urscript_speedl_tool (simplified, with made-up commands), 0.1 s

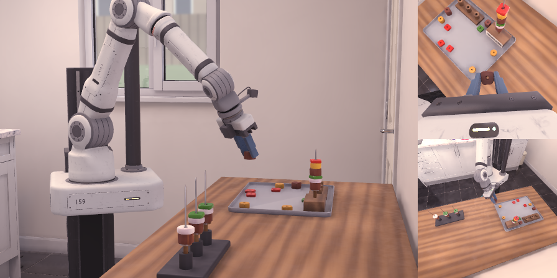R 114 245 1672, 40 87 30, 59 1 -81, 29. Base. Camera 432, 0 12 99, 100 0 0

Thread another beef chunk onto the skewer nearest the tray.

speedl(in_tool([-0.156, 0.124, -0.140, -0.19, -0.02, 0.50]), a=5)
rq_move(192)
set_base([0.000, 0.000, 0.00])
